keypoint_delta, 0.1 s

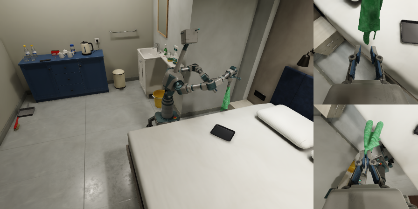R 831 985 1832, 7 98 20, -38 21 -90, 2. L 728 1108 1918, 65 65 -41, -54 1 -84, 27. Base. Camera 1956, 0 57 82, 100 0 0

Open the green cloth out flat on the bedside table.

R500500500498501496502499504 B500500500
